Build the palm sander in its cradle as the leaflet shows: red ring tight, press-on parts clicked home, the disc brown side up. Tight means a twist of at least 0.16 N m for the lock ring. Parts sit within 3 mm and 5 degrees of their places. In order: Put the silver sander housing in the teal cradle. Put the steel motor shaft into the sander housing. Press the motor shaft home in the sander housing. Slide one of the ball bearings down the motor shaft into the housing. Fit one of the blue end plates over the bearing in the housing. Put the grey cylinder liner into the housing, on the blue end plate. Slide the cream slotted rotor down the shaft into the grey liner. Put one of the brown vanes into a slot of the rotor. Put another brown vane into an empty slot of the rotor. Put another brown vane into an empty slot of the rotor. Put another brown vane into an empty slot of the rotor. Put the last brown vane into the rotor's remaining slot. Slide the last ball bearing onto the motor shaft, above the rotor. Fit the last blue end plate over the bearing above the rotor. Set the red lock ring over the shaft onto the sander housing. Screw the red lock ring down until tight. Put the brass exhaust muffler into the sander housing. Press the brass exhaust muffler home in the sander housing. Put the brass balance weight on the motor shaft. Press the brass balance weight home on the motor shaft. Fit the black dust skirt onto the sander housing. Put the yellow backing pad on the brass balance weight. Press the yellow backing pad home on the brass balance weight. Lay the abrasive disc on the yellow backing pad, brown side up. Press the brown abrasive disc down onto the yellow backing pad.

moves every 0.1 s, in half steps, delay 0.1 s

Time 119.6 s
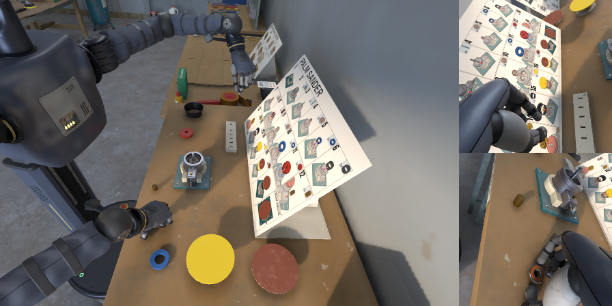C545 R459666336500600500545500590021t517522607i517572607m506544575r490540566l479539560e401606252 L520611450500600500452500588002t515465624i516440626m506457574r490459566l479461560e443577510

Rt500505500i500496501
hold
Ri500495501
R500502500498500500500t500503500i500495500
Ri500495500
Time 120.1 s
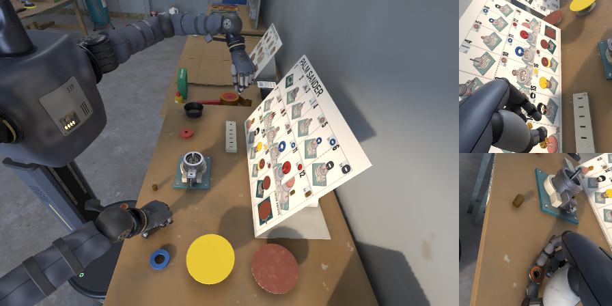C545 R460666336500600500545500590013t517527607i517566608m506544575r490540566l479539560e401606252 L520611450500600500452500588002t515465624i516440626m506457574r490459566l479461560e443577510

R498504498i500495500
Rt500498499i500499500m500500499
Rt500501499i500497499m500500497r500500498l500500498
Rt501503498r500500497
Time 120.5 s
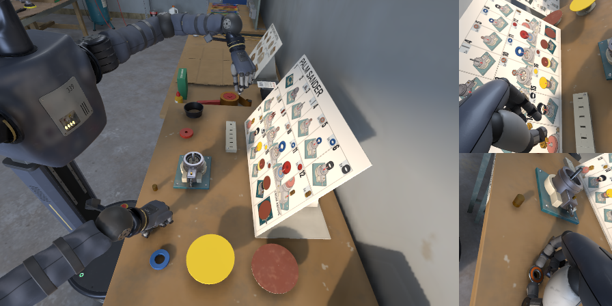C545 R460666336500600500545500590013t517526606i518565607m506544573r490540565l479539559e401606252 L520611450500600500452500588002t515465624i516440626m506457574r490459566l479461560e443577510

Rt501505499i501496499m500500497l501500497
R500494498i501495499m500500497r500500497
R500478498m500500497r500500497l501501498
R503460508t500504499m500500497l500500498
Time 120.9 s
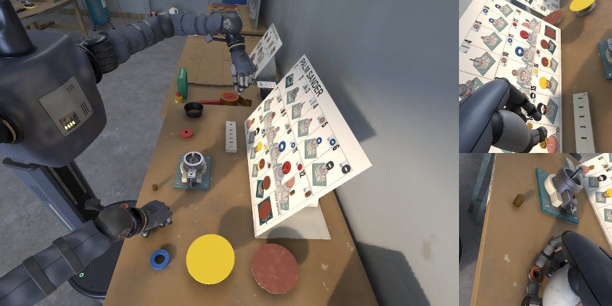C545 R460663336500600500545500589011t518528607i518564608m506544569r490540562l479540556e401605252 L520611450500600500452500588002t515465624i516440626m506457574r490459566l479461560e443577510

R508444523500504500500m500500497r500500497l500500498
R520440549500512500500
R534446580500518500500m500500497r500501497l500501498
R541454599500522500500
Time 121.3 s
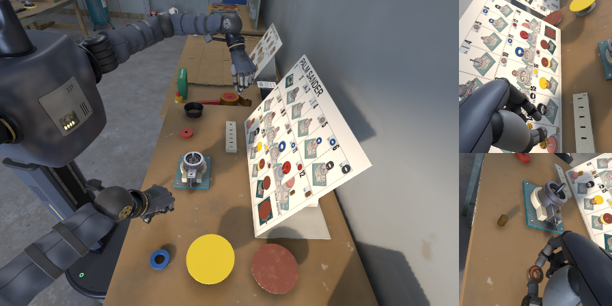C545 R465651349500600500553500585011t518528607i518564608m506544566r490540559l479540553e412606256 L520611450500600500452500588002t515465624i516440626m506457574r490459566l479461560e443577510

R542454605500522500500m500500497r500501498l500501498
R541454603500524500500
R541454603500524500500m500501498r500501498l500501498e604502588
R541454603500524498500e599488597
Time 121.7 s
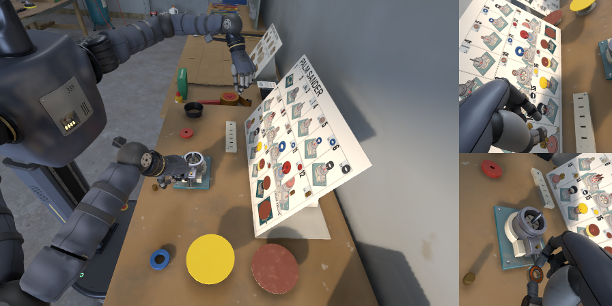C545 R474641371499600500567500574011t518528607i518564608m506545563r490541557l478541551e435609274 L520611450500600500452500588002t515465624i516440626m506457574r490459566l479461560e443577510

R541454601500524498500
R536468591500520500500i501495498r499502499
R529492576500516500500
R521514551500512498500
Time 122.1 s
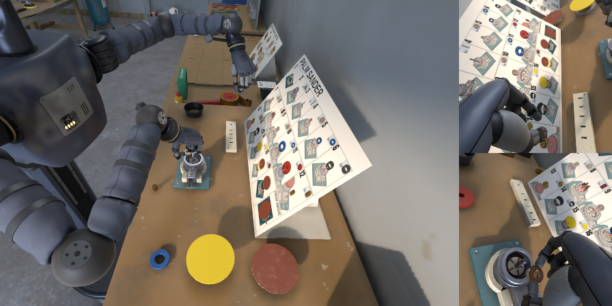C545 R481637390499600499577501564012t518528607i518564608m506545563r490543556l478542551e451607294 L520611450500600500452500588002t515465624i516440626m506457574r490459566l479461560e443577510

R508526523
R501524504
R500512498
R500504498502500500500
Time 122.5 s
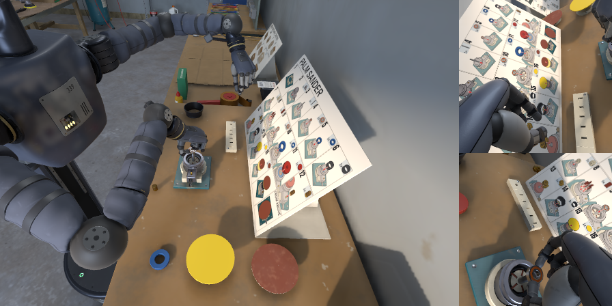C545 R482641391500600499578500563012t518528607i518564608m506545563r490543556l478542551e451610298 L520611450500600500452500588002t515465624i516440626m506457574r490459566l479461560e443577510

hold
hold
R502502500
R504504499
R502508500
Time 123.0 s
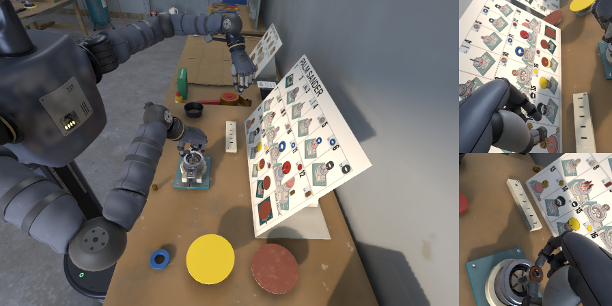C545 R483641391500600500578500563012t518528607i518564608m506545563r490543556l478542551e451610297 L520611450500600500452500588002t515465624i516440626m506457574r490459566l479461560e443577510

R500510500
R500514500
R500516498
R498520498
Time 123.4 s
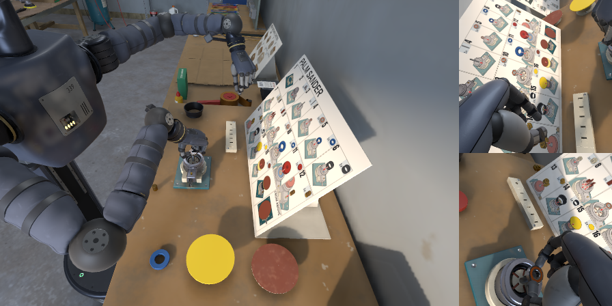C545 R483643391500600500578500563011t518528606i518564608m506545563r490543556l478542551e450612297 L520611450500600500452500588002t515465624i516440626m506457574r490459566l479461560e443577510

R500524500
R500516500
hold
hold
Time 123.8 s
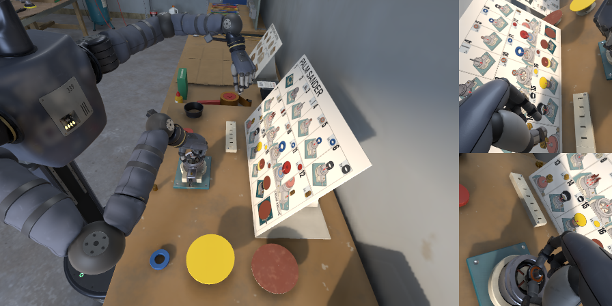C545 R483647391500600500578500563011t518528607i518564608m506545563r490543556l478542551e449614297 L520611450500600500452500588002t515465624i516440626m506457574r490459566l479461560e443577510

hold
R500498500t500502499i500497499
Rt499500500i500499500
R500496500t500498500i500501500
R500494500t500497500i500503499
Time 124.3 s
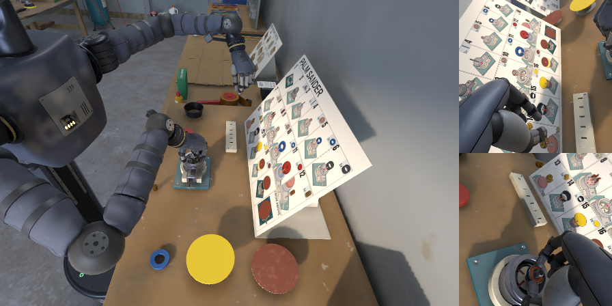C545 R483647391500600500578500563012t518528607i518565608m506545563r490543556l478542551e450613297 L520611450500600500452500588002t515465624i516440626m506457574r490459566l479461560e443577510

R500480500t500496500i500504500
R499466496t499492500i499508500m500499503r500499502l500499501
R496452476t498486505i498515506m500499507r501496503l501497503
R489450449t497487507i498514507m500498507r500499505l500499504
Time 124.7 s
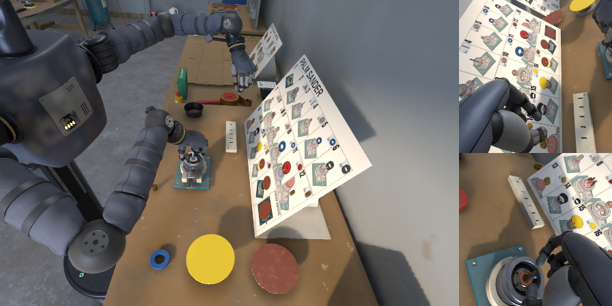C545 R482642390500600500578500563022t517521607i517571608m506544564r490543557l478541551e450610295 L520611450500600500452500588002t515465624i516440626m506457574r490459566l479461560e443577510

R486474415m500499507r500499504l500499503e465482425
R482506390i499503502m500500505r500500507l500501504e439492401
R478522380498500502500r500499505l501499505e419500392
R478526378r500500504e408496400
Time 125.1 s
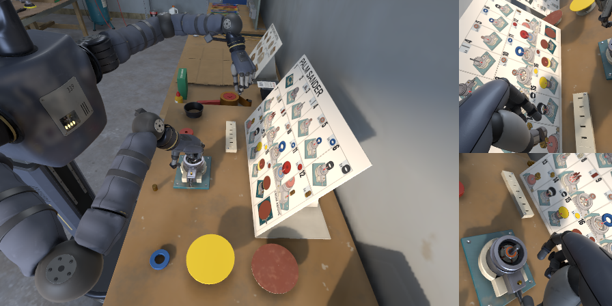C545 R479638371500600500578500563038t514510614i515583615m506543573r490540563l478540556e438608276 L520611450500600500452500588002t515465624i516440626m506457574r490459566l479461560e443577510

R478526380t501500500m500500501e399488405 L498500500
R478526380r500500501
R478526380498500502500
R480526380
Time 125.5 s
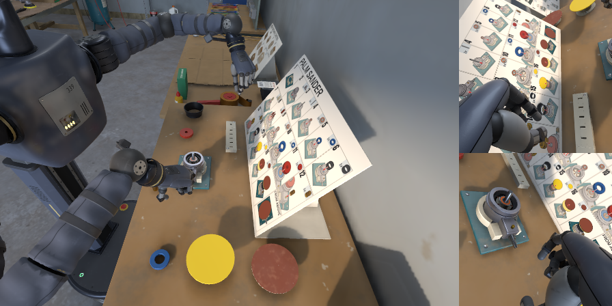C545 R474644345499600499578501563038t515510614i515583615m506543574r490540566l479539559e415604257 L520611450500600500452500588002t515465624i516440626m506457574r490459566l479461560e443577511

R480526380
R478528382
R481528398
R487528419498500502500
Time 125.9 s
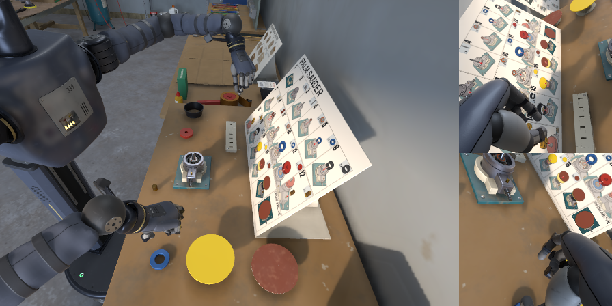C545 R469651317499600499578502563038t515510614i515583615m506543574r490540566l479539559e392597248 L520611450500600500452500588002t515465624i516440626m506457574r490459566l479461560e443577511

R494532452
R497532482
R499520496
hold
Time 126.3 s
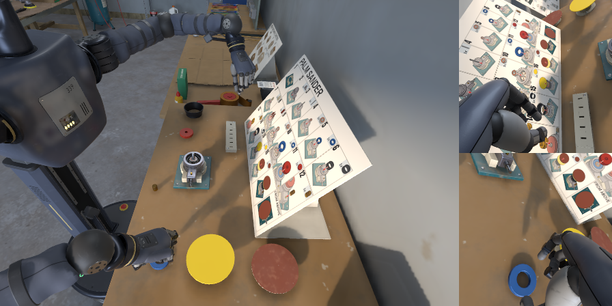C545 R468656310498600498578503563038t515510614i515583615m506543574r490540566l479539559e388596248 L520611450500600500452500588002t515465624i516440626m506457574r490459566l479461560e443577511

hold
R498516502
R500532502
R500536500
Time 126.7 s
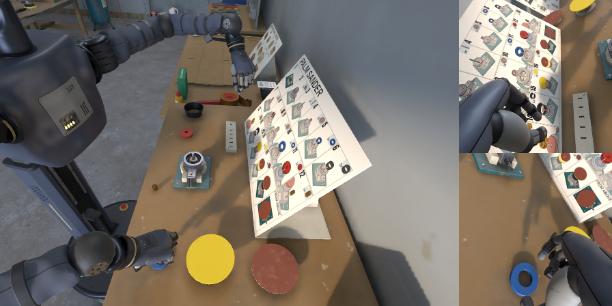C545 R468660310498600498578503563038t515510614i515583615m506543574r490540566l479539559e389598248 L520611450500600500452500588002t515465624i516440626m506457574r490459566l479461560e443577511

R500528500
R498516500
hold
hold
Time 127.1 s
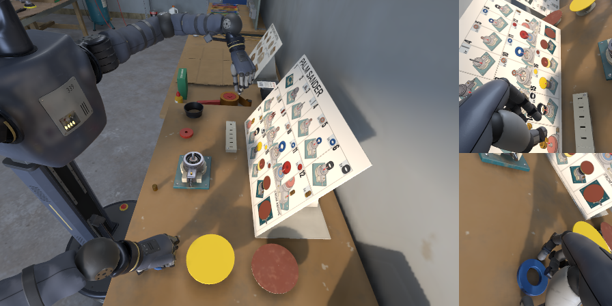C545 R468663310498600498578502563038t515510614i515583615m506543574r490540566l479539559e389599248 L520611450500600500452500588002t515465624i516440626m506457574r490459566l479461560e443577511

hold
R500508500t501505493i501495493
R500514500
R500516500t501505494i501495494
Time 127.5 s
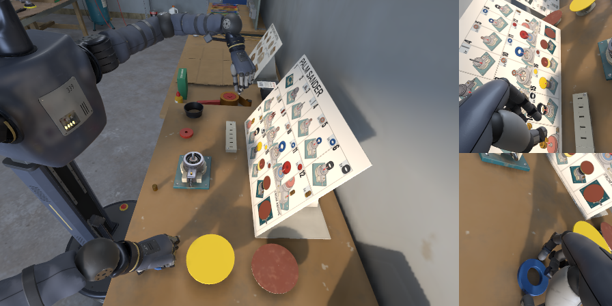C545 R468665311498600498578503563031t516515608i516579608m506543574r490540566l479539559e389599248 L520611450500600500452500588002t515465624i516440626m506457574r490459566l479461560e443577511

R500510500500502500500t500504498i500496499
Rt500502500i500499501
R498506498t499504500i500497501m500500497r500500497l500501498
Rt500504500i500496500l501500497
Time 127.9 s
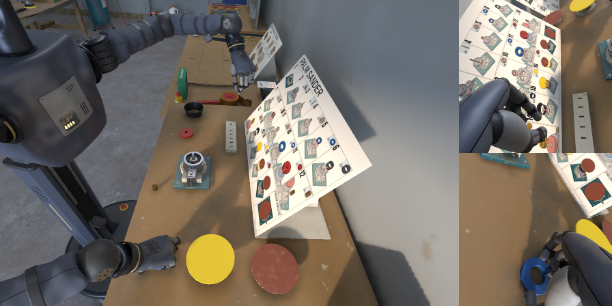C545 R468665311499600499578502562030t516516607i516578607m506544573r490540565l479539558e389600248 L520611450500600500452500588002t515465624i516440626m506457574r490459566l479461560e443577511

Rt500505499m500500497r500500497
Ri501495499m500500497r500500497l501501498
Rm500500497r500500497l501500498
R498502498m500500497l500500498
R498488498m500500497r500500497l500500498
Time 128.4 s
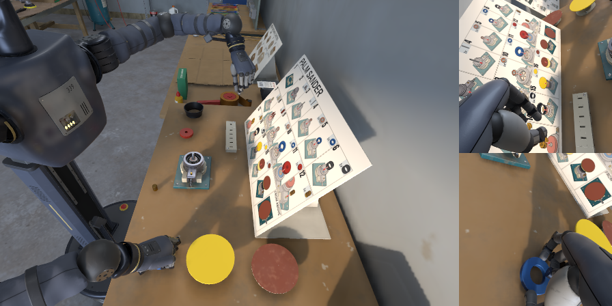C545 R468666311498600499578502562029t516517607i516578607m506544568r490540561l479540555e389600248 L520611450500600500452500588002t515465624i516440626m506457574r490459566l479461560e443577511

R498468500
R502440510t501505499i500494500m500500497r500501497l500501498e503478495
R505422528
R511432565i500495499m500500497r500501498l500501498
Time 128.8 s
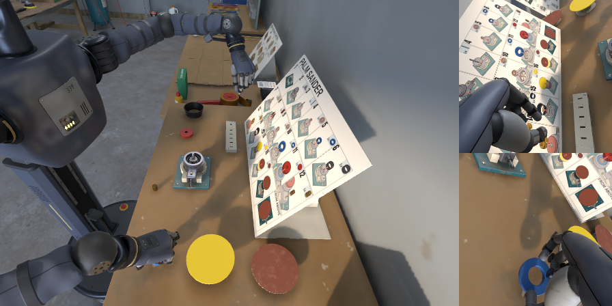C545 R469654313498600498578502562029t516517607i516577608m506544565r490541558l479540553e390596248 L520611450500600500452500588002t515465624i516440626m506457574r490459566l479461560e443577510

R517452603
R522466620
R523472624t500506498m500501499r499501499l500501499e618534551
R521476626e622528563
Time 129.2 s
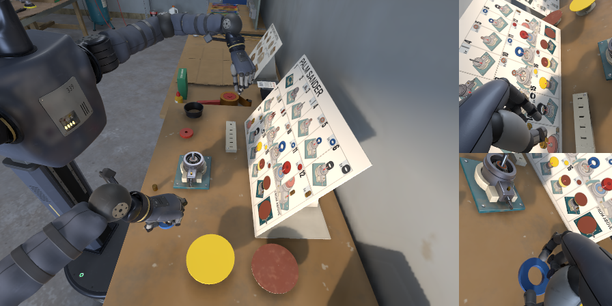C545 R473645341498600498578503562029t517517607i516577608m506544563r490542557l478542551e411604255 L520611450500600500452500588002t515465624i516440626m506457574r490459566l479461560e443577511

R521476626
R521474626m500501500r500502499
R521474624
R521476624
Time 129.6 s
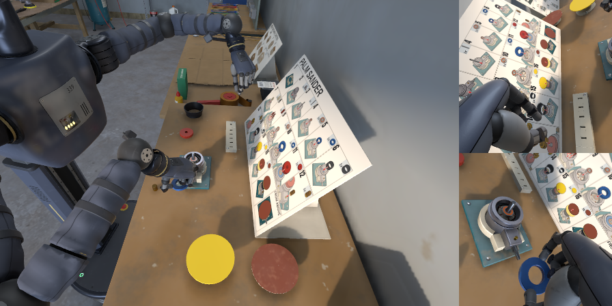C545 R478641364498600498578503562029t517517607i516578608m506545563r490543556l478542551e437608274 L520611450500600500452500588002t515465624i516440626m506457574r490459566l479461560e443577510

R520476622
R516480611
R513488591e548490583
R509506555
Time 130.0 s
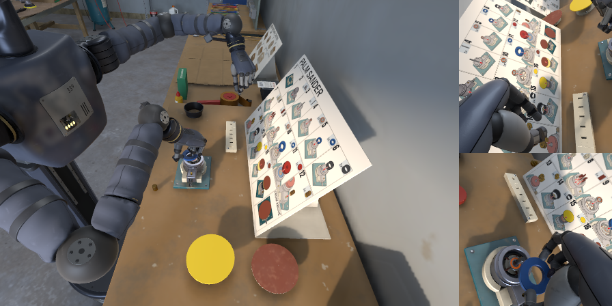C545 R481637388498600498578503562029t517517607i516578608m506545563r490543556l478542551e452607296 L520611450500600500452500588002t515465624i516440626m506457574r490459566l479461560e443577510

R504522524
R501520504
hold
hold
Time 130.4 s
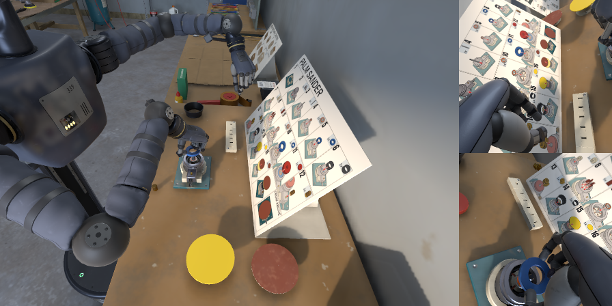C545 R482640391498600498578503562029t517518607i516578608m506545563r490543556l478542551e452609299 L520611450500600500452500588002t515465624i516440626m506457574r490459566l479461560e443577510

hold
R500502500501500506500
R500508500502500510500
R500516500499500508500
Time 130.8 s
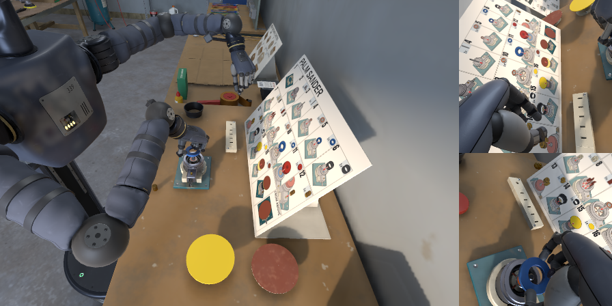C545 R482641391494600499578505562029t517518607i516578608m506545563r490543556l478542551e452609299 L520611450500600500452500588002t515465624i516440626m506457574r490459566l479461560e443577510

R500524498496500503500
R500526498494500499500
R500522498493500497500
R500516500495500497500
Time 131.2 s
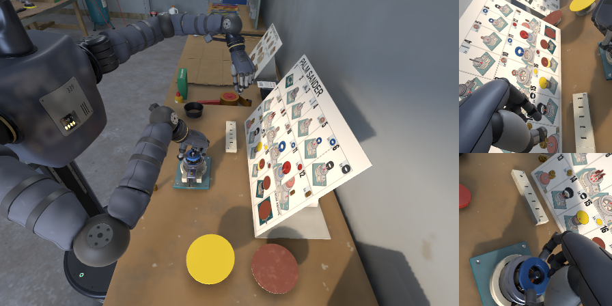C545 R482646391494600495578508562029t517518607i516578608m506545563r490543556l478542551e452611300 L520611450500600500452500588002t515465624i516440626m506457574r490459566l479461560e443577510

R500512500
R500508500
R500506500
R498504500
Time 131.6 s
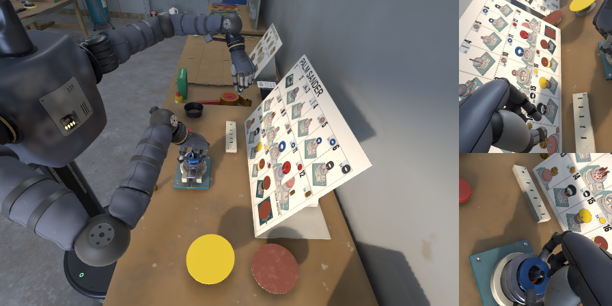C545 R482648391495600494578508562029t517518607i516578608m506545563r490543556l478542551e452612300 L520611450500600500452500588002t515465624i516440626m506457574r490459566l479461560e443577510

R496502503
hold
R498500502
hold
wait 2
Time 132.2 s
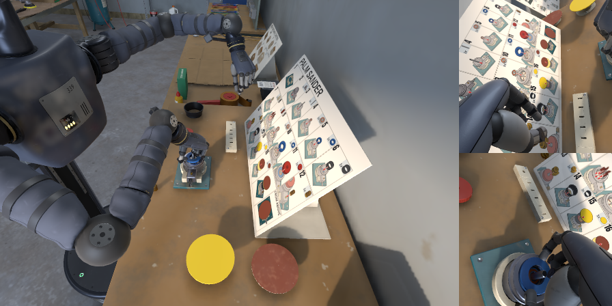C545 R482648391495600494578508562029t516518607i516578608m506545563r490543556l478542551e452612300 L520611450500600500452500588002t515465624i516440626m506457574r490459566l479461560e443577510

Lt500502500i500498500m500500501
Lt500511502i500486502m499499512
Lt500527502i503471502m499487533
Lt500539500i506462500m498456547
Lt500536497i506468497m500443538
Li506481496m501455518
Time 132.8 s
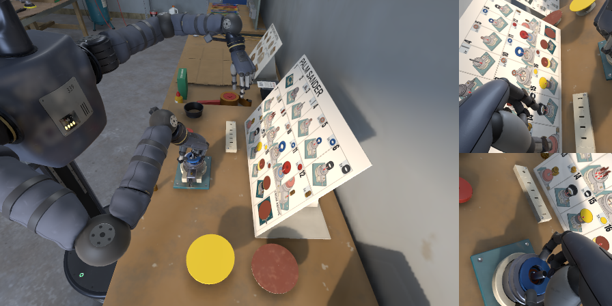C545 R482648392495600494578508562029t516518607i516578608m506545563r490543556l478542551e452612300 L520611450500600500452500588076t515502626i520402627m505420623r490459566l479461560e443577510

Lm502474502
Lm501489499
hold
Rt500502499i501497499 L500492500t500492501i500507500m500511500
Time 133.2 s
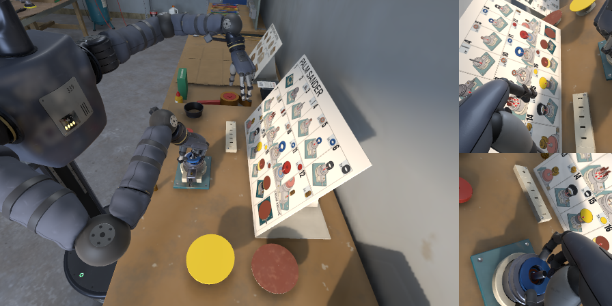C545 R482648392495600494578508562029t516518607i516578608m506545563r490543556l478542551e452612300 L520611450500600500452500588096t515512623i524397625m506395625r490459566l479461560e443577510

Rt501500500i500499500 L498478500t500489501i500510500
Rt500498500i500501501 L483480497500504500500t500485501i500510500m500512500
Rt499497502i499503504 L456500493500508500500t500496501i500499500m500501500
R498500500t499496503i499505506 L434530491500512500500t500494500i500501500m500503500r500500499l500500499
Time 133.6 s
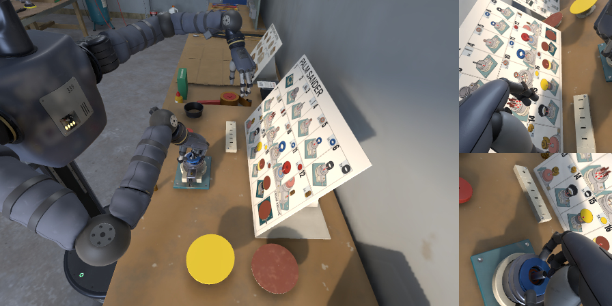C545 R482648392495600495578508562031t516516608i516578608m506545563r490543556l478542551e452612300 L516609449500600500455500589076t515498625i524407626m506407625r490459566l479461560e441577512

Rt499495506i500505508m500499503r500499502l500499501 L419556489500516500500t500497500i500503500m500503500r500501500l500499500
Ri499508508m500499506r500496504l501497503 L413572486500518502500t500498499i500503499m500505500l500499500
R500506500i500509507r500499505l500499504 L413578486500518502500t500499500i500503500r500500501l500500501
R500508498i500511506m500500506r500499503l500499503 L413578486498518500500t500498500i500501500l500501500
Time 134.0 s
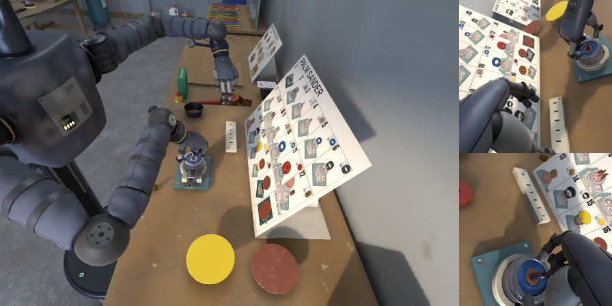C545 R481646392496600495578506562035t515511613i515578615m506544568r490541559l478540553e452611300 L497623446500600501466499594071t515496624i524409625m506411625r490460566l479460560e429581517

R502508498i500512505m500500505r500500506l501499506 L413576488498518500500t500492500i500504500m500504499r500499498l500500498
R502508498i500512503m500499505 L413576488500516502500t500499500i500501500m500501500r499500500l500500499
R502506500i499513502r500499505 L415576488500516502500t500502500i500501500m500499500r500500501
R504496499r500500502 L423572488498516500500r500500501l500500501
